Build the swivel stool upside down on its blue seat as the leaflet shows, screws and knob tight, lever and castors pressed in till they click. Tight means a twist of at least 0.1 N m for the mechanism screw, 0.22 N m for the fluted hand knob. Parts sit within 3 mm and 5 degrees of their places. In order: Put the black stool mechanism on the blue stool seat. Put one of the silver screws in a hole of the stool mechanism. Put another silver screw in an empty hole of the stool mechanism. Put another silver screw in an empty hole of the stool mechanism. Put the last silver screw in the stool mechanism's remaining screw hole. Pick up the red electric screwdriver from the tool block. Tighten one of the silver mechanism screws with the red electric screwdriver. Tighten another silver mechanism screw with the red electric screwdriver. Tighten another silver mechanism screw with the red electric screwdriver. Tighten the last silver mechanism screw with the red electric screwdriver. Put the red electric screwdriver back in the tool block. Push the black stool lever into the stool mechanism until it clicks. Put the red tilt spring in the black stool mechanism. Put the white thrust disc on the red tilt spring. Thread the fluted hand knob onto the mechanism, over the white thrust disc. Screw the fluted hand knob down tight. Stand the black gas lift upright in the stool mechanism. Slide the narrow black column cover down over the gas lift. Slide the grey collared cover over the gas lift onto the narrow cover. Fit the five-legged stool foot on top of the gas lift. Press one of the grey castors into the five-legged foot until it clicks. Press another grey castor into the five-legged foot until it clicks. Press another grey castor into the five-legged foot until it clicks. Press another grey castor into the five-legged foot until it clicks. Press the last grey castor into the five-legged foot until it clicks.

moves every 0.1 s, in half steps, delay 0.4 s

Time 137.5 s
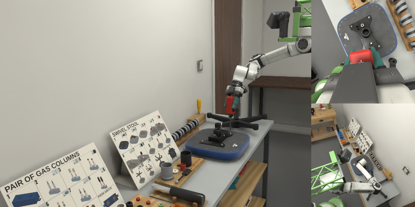C515 R605626667463586466432500574047e677571757

R500510500
R499522498
R499522498
R502512499
R503506500
R501506502
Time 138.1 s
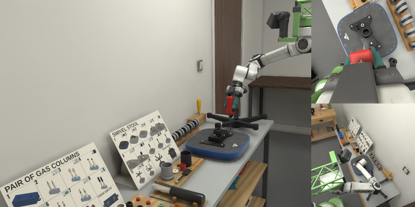C515 R605628667463587466432500573047e677573756

hold
hold
R500504500
R500508500
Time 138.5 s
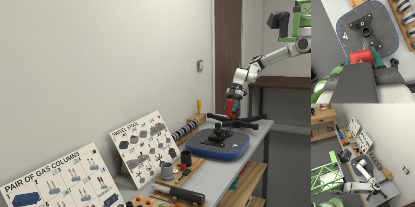C515 R605631667463586466432500573047e677574756

R500510500
R500512500
hold
hold
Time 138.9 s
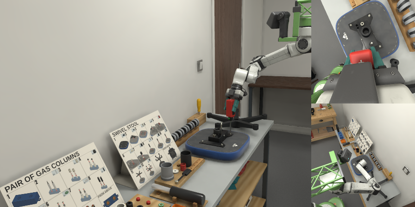C515 R605631667463586466432500573047e677574756

R502512499
hold
R500512500
R500512500
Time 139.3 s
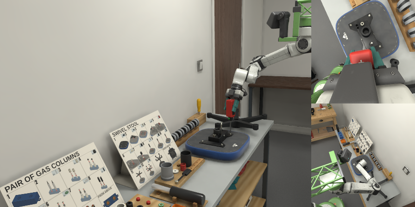C515 R605631667463586466432500573047e678574756

hold
R500512500
hold
R500512500
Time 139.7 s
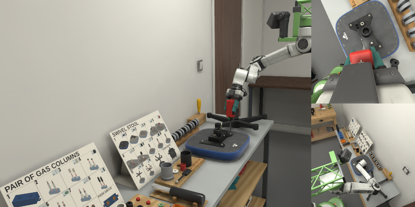C515 R605631667463586466432500573047e678574756

hold
hold
hold
hold
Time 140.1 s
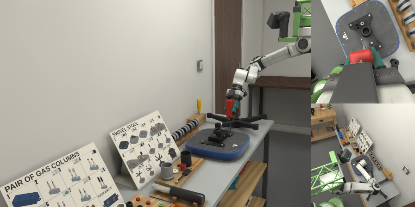C515 R605631667463586466432500573047e678575756

R500512500
hold
hold
hold
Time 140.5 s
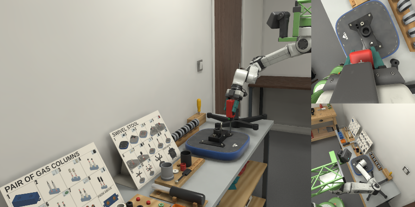C515 R605632667463586466432500573047e678575756

hold
hold
hold
hold
